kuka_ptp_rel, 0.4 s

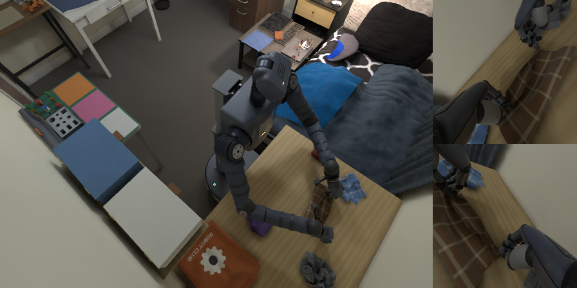R joints 33 21 -27 80 37 -67 -8, 623 -170 19, -3 -1 -100, 87 49 -3, 0, tips 14 52 119, 21 56 125, 4 54 124, -13 51 122, -27 53 109. L joints 35 15 -49 90 19 -72 30, 568 36 15, -4 2 -100, -95 31 4, 0, tips 17 -52 120, 19 -58 126, 3 -52 124, -13 -49 121, -27 -51 109. Torso joints 721. Base. Camera 301 -566 1310, -29 33 -90, 79 62 -3

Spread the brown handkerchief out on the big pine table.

R: PTP_REL {A1 0.39, A2 -0.59, A3 -0.23, A4 -2.05, A5 0.04, A6 1.26, A7 -0.94}
L: PTP_REL {A1 -0.06, A2 -0.14, A3 -0.05, A4 -1.05, A5 -0.05, A6 0.96, A7 -0.26}
